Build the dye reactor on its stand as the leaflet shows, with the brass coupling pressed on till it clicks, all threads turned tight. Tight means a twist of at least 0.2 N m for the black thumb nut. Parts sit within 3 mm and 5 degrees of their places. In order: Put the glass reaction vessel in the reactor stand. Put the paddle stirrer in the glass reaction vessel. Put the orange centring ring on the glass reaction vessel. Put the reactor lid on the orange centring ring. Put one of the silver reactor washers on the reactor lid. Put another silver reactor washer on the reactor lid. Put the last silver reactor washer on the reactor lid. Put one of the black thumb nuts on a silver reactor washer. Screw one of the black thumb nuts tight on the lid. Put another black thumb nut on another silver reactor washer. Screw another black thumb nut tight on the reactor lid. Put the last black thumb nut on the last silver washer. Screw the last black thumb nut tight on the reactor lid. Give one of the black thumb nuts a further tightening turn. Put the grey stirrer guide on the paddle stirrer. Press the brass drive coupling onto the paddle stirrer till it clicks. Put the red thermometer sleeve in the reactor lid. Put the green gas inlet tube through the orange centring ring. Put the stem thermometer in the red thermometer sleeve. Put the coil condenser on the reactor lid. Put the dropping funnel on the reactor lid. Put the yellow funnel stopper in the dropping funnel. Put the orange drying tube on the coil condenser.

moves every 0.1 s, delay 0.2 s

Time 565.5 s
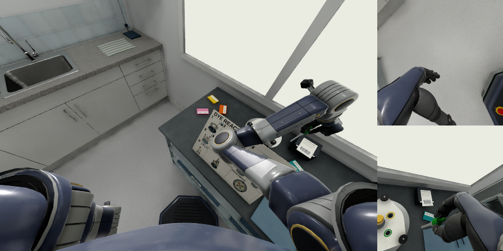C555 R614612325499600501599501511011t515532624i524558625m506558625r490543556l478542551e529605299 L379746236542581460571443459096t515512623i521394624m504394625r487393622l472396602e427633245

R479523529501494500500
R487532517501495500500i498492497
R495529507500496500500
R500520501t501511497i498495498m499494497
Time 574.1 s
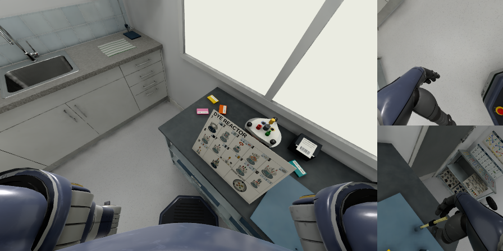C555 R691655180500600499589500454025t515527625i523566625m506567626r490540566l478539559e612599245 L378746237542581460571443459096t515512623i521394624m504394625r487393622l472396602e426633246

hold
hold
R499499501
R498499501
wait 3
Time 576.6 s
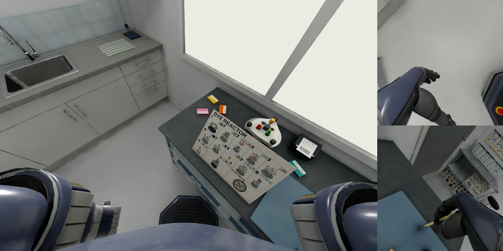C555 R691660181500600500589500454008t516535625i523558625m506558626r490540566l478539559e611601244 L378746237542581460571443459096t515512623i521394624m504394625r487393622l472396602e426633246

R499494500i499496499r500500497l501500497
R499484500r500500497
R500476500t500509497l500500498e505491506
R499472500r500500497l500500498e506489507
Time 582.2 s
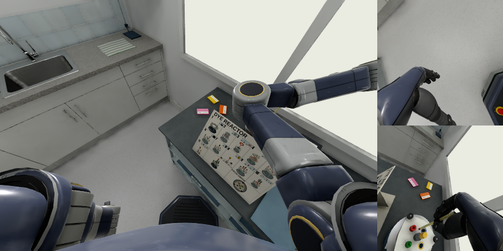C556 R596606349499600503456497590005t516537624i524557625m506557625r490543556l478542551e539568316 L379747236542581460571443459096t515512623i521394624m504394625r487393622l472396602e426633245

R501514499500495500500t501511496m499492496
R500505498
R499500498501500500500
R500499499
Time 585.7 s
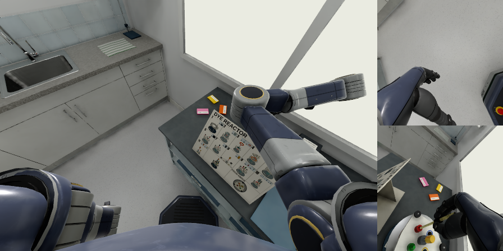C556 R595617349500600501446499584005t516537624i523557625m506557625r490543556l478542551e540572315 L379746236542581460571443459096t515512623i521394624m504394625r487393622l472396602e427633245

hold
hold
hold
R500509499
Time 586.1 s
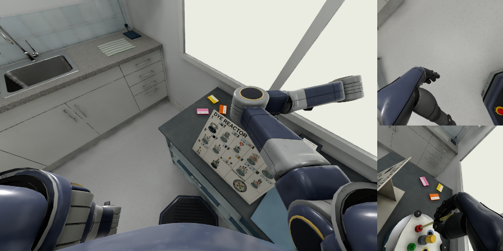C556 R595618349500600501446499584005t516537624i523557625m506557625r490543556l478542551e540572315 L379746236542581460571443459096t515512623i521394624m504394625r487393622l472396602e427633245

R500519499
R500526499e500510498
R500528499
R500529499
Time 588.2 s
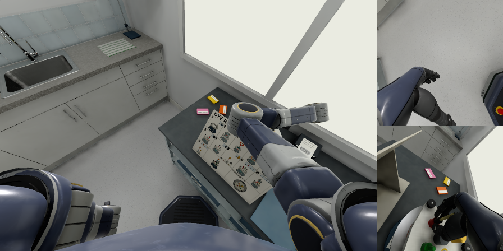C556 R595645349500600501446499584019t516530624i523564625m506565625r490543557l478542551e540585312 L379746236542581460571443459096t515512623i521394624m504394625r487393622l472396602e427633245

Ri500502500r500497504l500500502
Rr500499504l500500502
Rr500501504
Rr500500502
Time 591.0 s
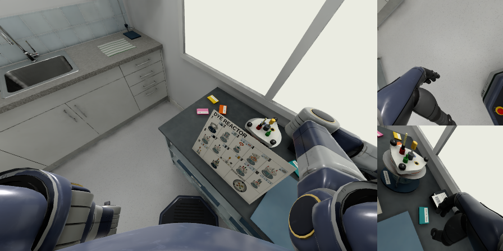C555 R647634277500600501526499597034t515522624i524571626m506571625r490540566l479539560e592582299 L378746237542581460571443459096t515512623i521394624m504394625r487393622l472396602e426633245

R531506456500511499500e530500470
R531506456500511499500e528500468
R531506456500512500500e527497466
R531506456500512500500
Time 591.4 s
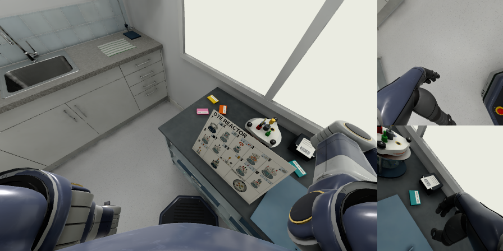C555 R661637258500600501543499590034t515522624i524571626m506571625r490540566l479539560e605582285 L378746237542581460571443459096t515512623i521394624m504394625r487393622l472396602e426633245

R531506456499511499500
R531506456499511499500
R530506457500512499500
R529507459500512499500e514497460
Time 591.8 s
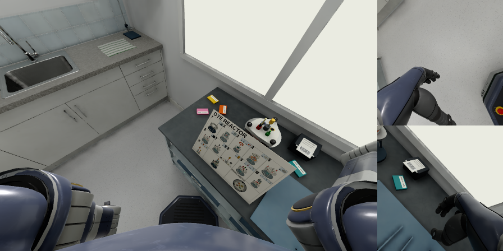C555 R675640239499600500557500582034t515522624i524571626m506571625r490540566l479539560e615582269 L378746237542581460571443459096t515512623i521394624m504394625r487393622l472396602e426633246

R526509464500511499500e510497463
R518511474499509499500e506501473
R509514487499506499500
R503512497500504499500
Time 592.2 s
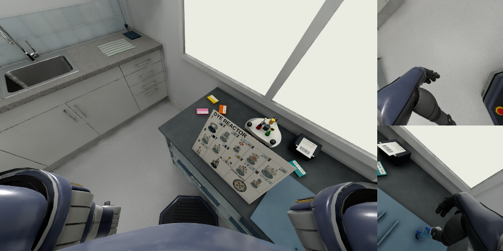C555 R687644222499600501571500571034t515522624i524571626m506571625r490540566l479539560e619581253 L378746237542581460571443459096t515512623i521394624m504394625r487393622l472396602e426633246

R500505500
hold
hold
hold
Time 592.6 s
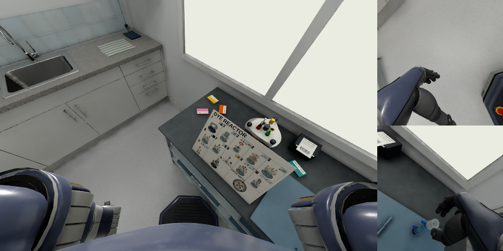C555 R689648220500600501574500567034t515522624i524571626m506571625r490540566l479539560e619582251 L378746237542581460571443459096t515512623i521394624m504394625r487393622l472396602e426633246

hold
R498499500
hold
hold
hold
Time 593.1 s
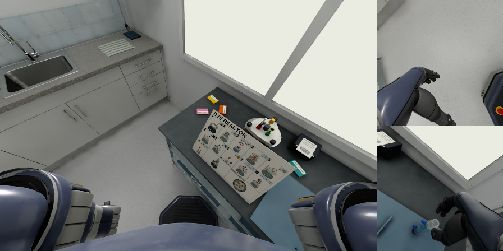C555 R688648220500600500574500567034t515522624i524571626m506571625r490540566l479539560e619582252 L378746237542581460571443459096t515512623i521394624m504394625r487393622l472396602e426633246

R500506499
R501511497
R500512497
R499510499
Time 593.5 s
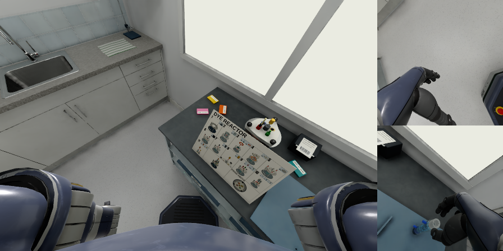C555 R689651220500600500574500567034t515522624i524571626m506571625r490540566l479539560e619584250 L378746237542581460571443459096t515512623i521394624m504394625r487393622l472396602e426633246

R499506500
hold
hold
hold
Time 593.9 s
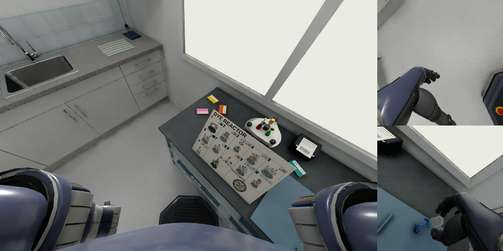C555 R689654219500600500574500567034t515522624i524571626m506571625r490540566l479539560e619585249 L378746237542581460571443459096t515512623i521394624m504394625r487393622l472396602e426633246

Rt500505500i500494500m500495500
hold
Ri500494500m500495500
Rt500504500i500494500m500495500
Rt500504500i500494500m500495500
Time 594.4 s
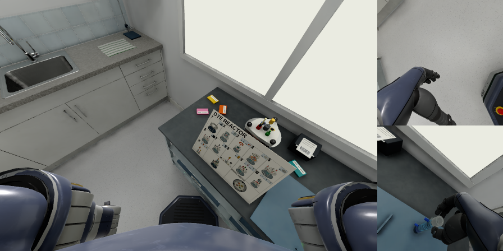C555 R689654220500600500574500567023t515527624i524565626m506566626r490540566l479539560e619585249 L378746237542581460571443459096t515512623i521394624m504394625r487393622l472396602e426633246

Rt500504500i500494500m500495500
Rt500499500m500494500
Rt500503499i500497499m500498499
Rt501510497i499496498m500497498r500500498l500501498
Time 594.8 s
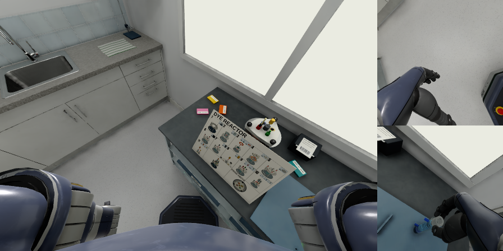C555 R689654220500600500574500567018t515527625i524560626m506561626r490540566l479539560e619585249 L378746237542581460571443459096t515512623i521394624m504394625r487393622l472396602e426633246

Rt502517495i499495498m500496497r500500497l501500497
R500495500m500495497l501500497
R499486500t501514496i499493498m500493497r500500497l501500497
R499481500r500500497
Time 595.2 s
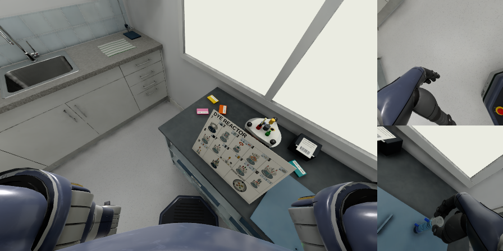C555 R689653220500600500574500567015t516531624i524560625m506562625r490540564l479539557e619585250 L378746237542581460571443459096t515512623i521394624m504394625r487393622l472396602e426633246

R499482500l500500498
R499487500r500500497l500500498
hold
Rr500501497l500501498
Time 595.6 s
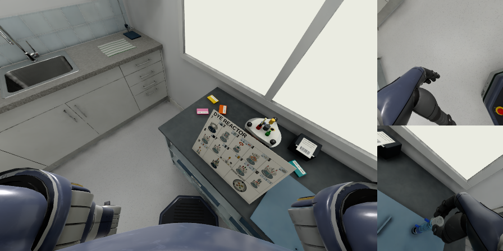C555 R689647220500600500574500567015t515531624i524559625m507562625r490540561l479539554e619582251 L378746237542581460571443459096t515512623i521394624m504394625r487393622l472396602e426633246

hold
hold
R498488502500499500500r500501498l500501499e501492505
R495477506e502487512
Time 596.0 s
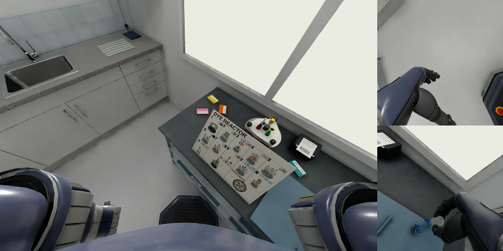C555 R689646220500600500574500568015t515530624i524559625m507562625r490541558l479540552e619582251 L378746237542581460571443459096t515512623i521394624m504394625r487393622l472396602e426633246

R488471518500497500500
R481470530500494500500r499501499l500501499
R478468538500493500500
R476467540500492501500e488488540
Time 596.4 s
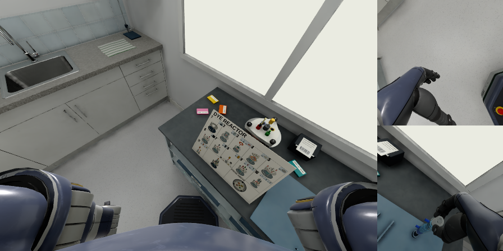C555 R684636227500600500570499571015t515531624i524559625m507562625r490542556l478541551e619578262 L378746237542581460571443459096t515512623i521394624m504394625r487393622l472396602e426633246

R475468540500492501500e487485538
R475468539500492501500
R475468540500493501500
R475468540501494501500
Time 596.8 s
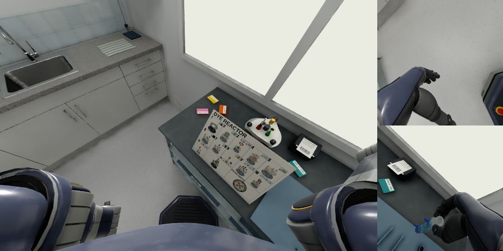C555 R674622244500600500562500579015t515531624i524559625m507562625r490542556l478542551e613572278 L378746237542581460571443459096t515512623i521394624m504394625r487393622l472396602e426633246

R474469540501495501500
R474469540500497500500e474485533
R474470541500498500500
R474471541
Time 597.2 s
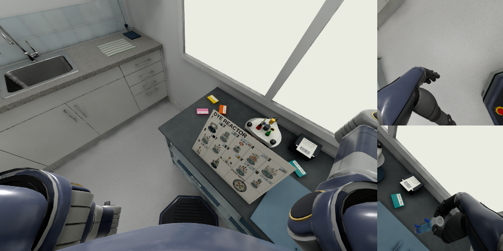C555 R664608262500600500556500583015t515531624i524559625m507562625r490542556l478542551e602567293 L378746237542581460571443459096t515512623i521394624m504394625r487393622l472396602e426633246

R474472540501501501500e465479529
R474472540501503501500e458473529
R473473540500504501500e455481526
R473474540500505500500e455490521
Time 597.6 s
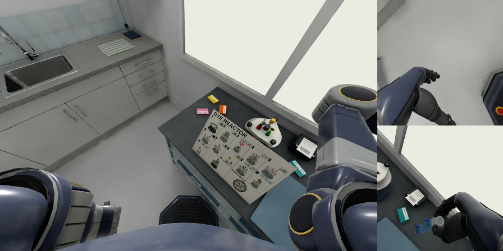C555 R653596281500600501557499582015t515531624i524559625m507562625r490542556l478542551e587559306 L378746237542581460571443459096t515512623i521394624m504394625r487393622l472396602e426633245

R472475542501505500500e451494519
R472477543501506500500e452497514
R472481543500506500500e450501511
R471485544500506500500e451504507
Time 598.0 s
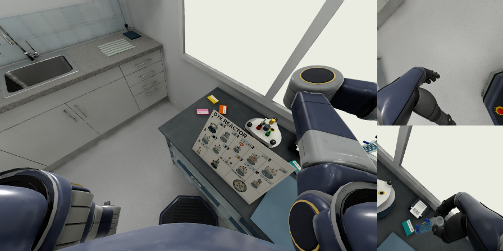C555 R641586300500600501564499577015t515531624i524559625m507562625r490542556l478542551e566556315 L379746237542581460571443459096t515512623i521394624m504394625r487393622l472396602e426633245

R471489545500505501500e452507504
R471492546500505501500e456511501
R472497546501505500500
R472501546501504500500
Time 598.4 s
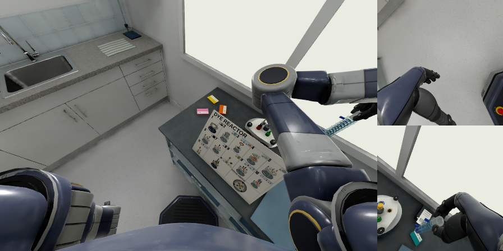C556 R628580320500600501570499571015t515531624i524559625m507562625r490542556l478542551e545559317 L379746236542581460571443459096t515512623i521394624m504394625r487393622l472396602e426633245

R471505546500504500500
R472510545500504500500
R474518543501504500500
R476526540501504500500
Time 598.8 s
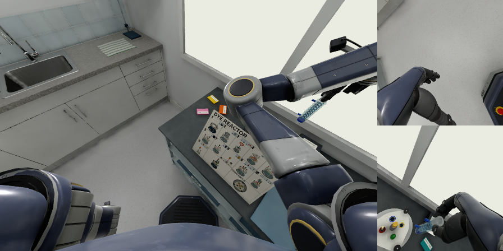C556 R616583341500600501575499566015t515531624i524559625m507562625r490542556l478542551e531567314 L379746236542581460571443459096t515512623i521394624m504394625r487393622l472396602e426633245

R480535533501503500500
R484543525501502500500
R490546515
R495543507e493523490
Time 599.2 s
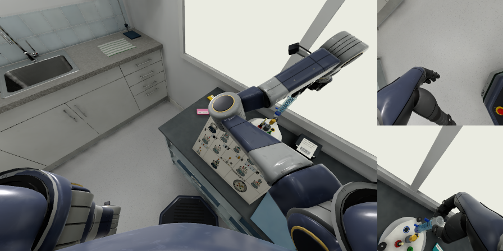C556 R607598356500600502578499563015t515531624i524559625m507562625r490542556l478542551e523578310 L379746236542581460571443459096t515512623i521394624m504394625r487393622l472396602e427633245

R499532502
R500521500
R500510499500501500500
hold
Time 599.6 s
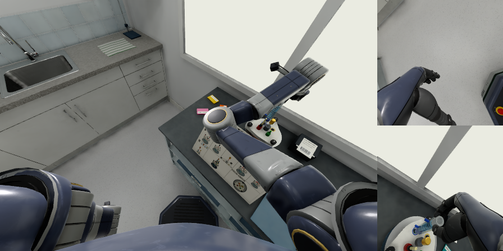C556 R605613359500600502578498563015t515531624i524559625m507562625r490542556l478542551e521586306 L379746236542581460571443459096t515512623i521394624m504394625r487393622l472396602e427633245

R501499499
hold
hold
hold
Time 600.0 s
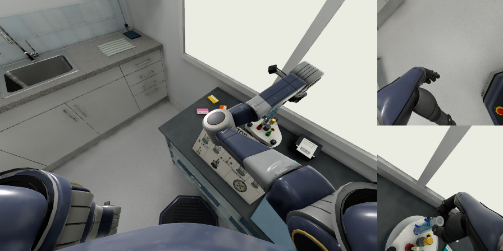C556 R605614359500600502578498562015t515531624i524559625m507562625r490542556l478542551e521587306 L379746236542581460571443459096t515512623i521394624m504394625r487393622l472396602e427633245

R502499498
hold
hold
hold
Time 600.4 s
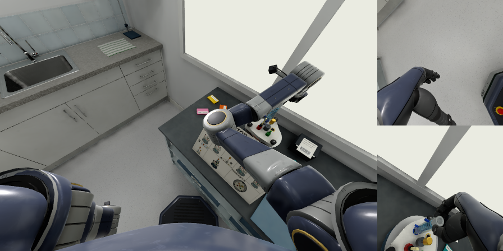C556 R606613359500600502578498562015t515531624i524559625m507562625r490542556l478542551e521587306 L379746236542581460571443459096t515512623i521394624m504394625r487393622l472396602e427633245

R501502499
R500504499
R500505499
R500504499500500499500
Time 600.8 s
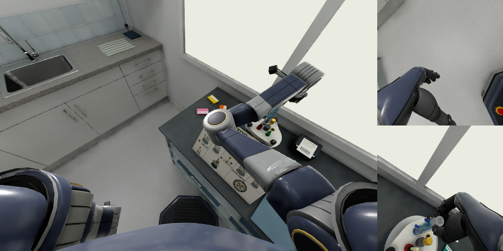C556 R606614359500600502578498562015t515531624i524559625m507562625r490542556l478542551e521587306 L379746236542581460571443459096t515512623i521394624m504394625r487393622l472396602e427633245

R501505499
R501505498
R501503498
hold
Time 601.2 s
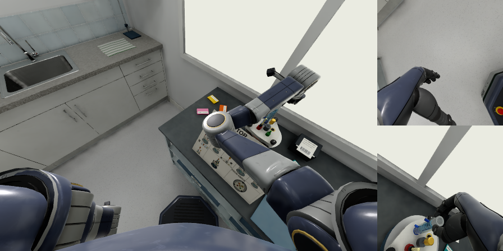C556 R606617359501600502578498562015t515531624i524559625m507562625r490542556l478542551e521589305 L379746236542581460571443459096t515512623i521394624m504394625r487393622l472396602e427633245

hold
hold
hold
hold
hold
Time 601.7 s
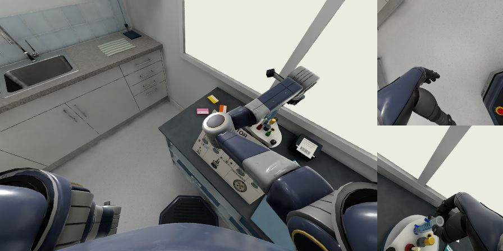C556 R606617359501600502578498562015t515531624i524559625m507562625r490542556l478542551e521589305 L379746236542581460571443459096t515512623i521394624m504394625r487393622l472396602e427633245

hold
R501505499
R501510499
R500507499
R500502499
hold
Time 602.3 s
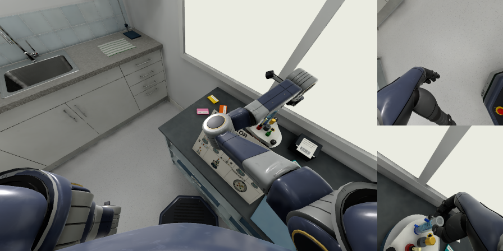C556 R606620359501600502578498562015t515531624i524559625m507562625r490542556l478542551e521591304 L379746236542581460571443459096t515512623i521394624m504394625r487393622l472396602e427633245

hold
Rt501507499i499497499m500496499
Rt500501500i500499500m500499500
Rt500499500i500502500m500502500
Rt500498500i500503500m500503500
Rt500497500i500504500m500504500
Rt500493500i500510500m500507500r500499502l500499501
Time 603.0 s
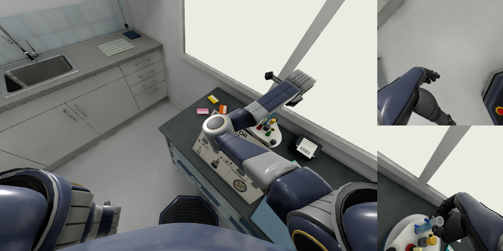C556 R606620359501600502578498562018t515529624i524561626m507563626r490542556l478542551e521591304 L379746236542581460571443459096t515512623i521394624m504394625r487393622l472396602e427633245

Rt500494500i500508500r501497503l501497503
Rt500497500r500499506l500499504
Rr500499504l501499503
Rr500500503l500501504
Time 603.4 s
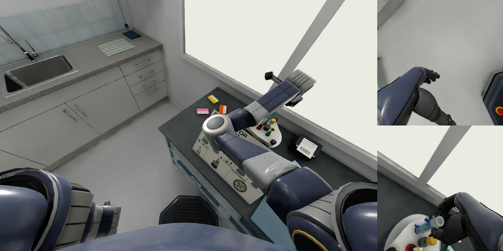C556 R606620359501600502578498562032t515523624i524570626m507570625r490540558l478540553e521591304 L379746236542581460571443459096t515512623i521394624m504394625r487393622l472396602e427633245

Rr500500502l501499504
Rr500500502l501499504
R501494498r500500502
R502484497r500500502
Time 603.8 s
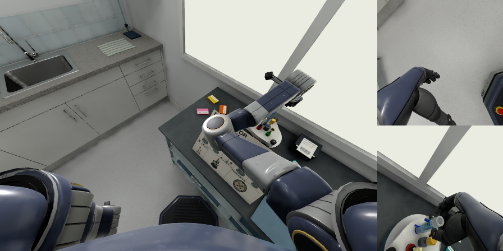C556 R606620359501600502578498562033t515523624i524570626m507571625r490540563l479540558e521591304 L379746236542581460571443459096t515512623i521394624m504394625r487393622l472396602e427633245

R508480489r500500502e503487507
R518484476500501501500
R526493465500502501500
R531504459500502500500
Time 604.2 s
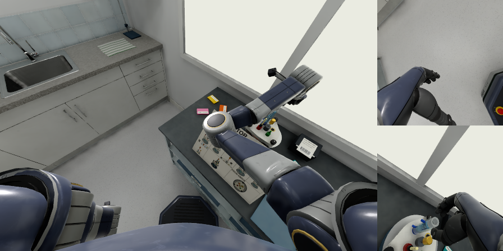C556 R608614356501600502579498562033t515523624i524570626m507571625r490540565l479539559e523587306 L379746236542581460571443459096t515512623i521394624m504394625r487393622l472396602e427633245

R533511457499502500500
R534512457499503500500e521504505
R533512457500503500500
R532511457500502500500
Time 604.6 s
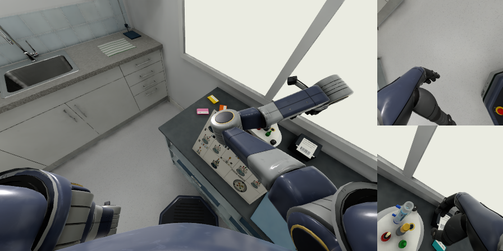C555 R621616338501600501581499559033t515523624i524570626m507571625r490540566l479539559e531589308 L379746236542581460571443459096t515512623i521394624m504394625r487393622l472396602e427633245

R532511456500502500500
R531512456500503500500
R530512455500503500500e533504500
R529512455500502500500e534503499
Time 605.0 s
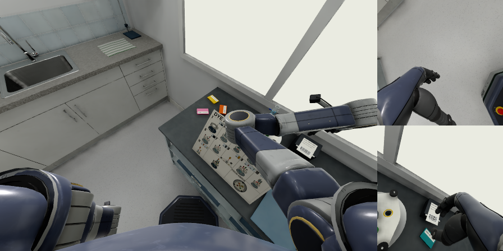C555 R637622317501600501583499556033t515523624i524570626m507571625r490540566l479539559e544592309 L379746236542581460571443459096t515512623i521394624m504394625r487393622l472396602e427633245

R528512454500502500500e536504496
R526512453500503500500e536506493
R524512453500503500500e536506491
R523512452500502500500e536506489
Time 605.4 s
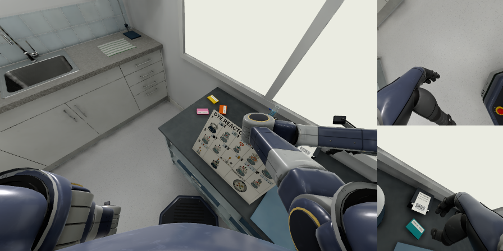C555 R647627300501600501585499553033t515523624i524570626m507571625r490540566l479539559e559594308 L379746236542581460571443459096t515512623i521394624m504394625r487393622l472396602e426633245

R522512451500502500500e536505486
R520512450500503500500e535505484
R518512449500503500500e534505482
R516512449500502500500e534505479
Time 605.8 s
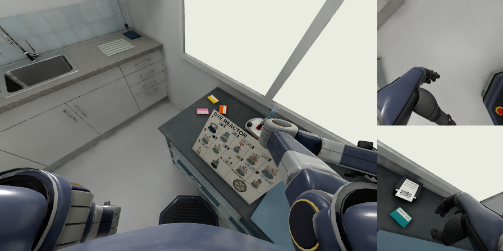C555 R657632279500600501587499550033t515523624i524570626m507571625r490540566l479539559e576597301 L379746237542581460571443459096t515512623i521394624m504394625r487393622l472396602e426633245

R515512449499502500500e532504477
R513511448499503500500e531503475
R512511448500503500500e530503472
R510511448500502499500e528503469
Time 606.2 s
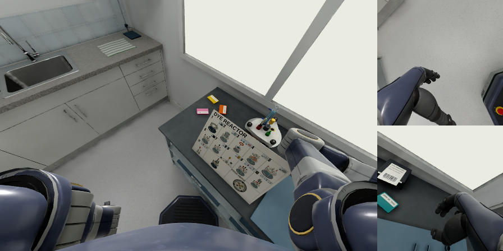C555 R664638257500600500588500547033t515523624i524570626m507571625r490540566l479539559e590598291 L379746237542581460571443459096t515512623i521394624m504394625r487393622l472396602e426633245

R510512447500502499500e527502467
R510512447500503500500e526501465
R509511447500503500500e524500463
R509511448499503500500e521498462
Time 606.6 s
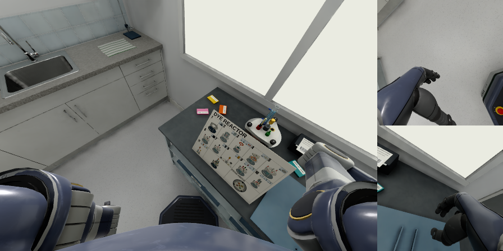C555 R669643234500600501590500543033t515523624i524570626m507571625r490540566l479539559e603599276 L378746237542581460571443459096t515512623i521394624m504394625r487393622l472396602e426633246

R509511450e518497462
R508509454500502499500
R506507463500502499500
R504505475
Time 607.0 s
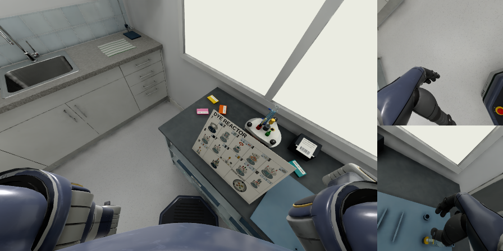C555 R673648212499600500591501540033t515523624i524570626m507571625r490540566l479539559e611598259 L378746237542581460571443459096t515512623i521394624m504394625r487393622l472396602e426633246

R502502486
R501500495
hold
R499500500500501500500
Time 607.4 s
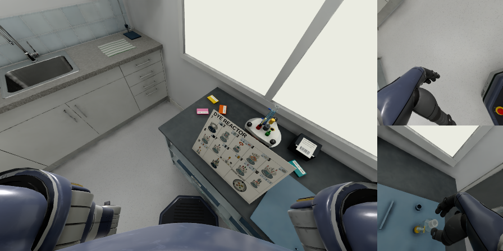C555 R674650202500600500592500539033t515523624i524570626m507571625r490540566l479539559e612597253 L378746237542581460571443459096t515512623i521394624m504394625r487393622l472396602e426633246

R499500500
hold
R499502500
R499508500
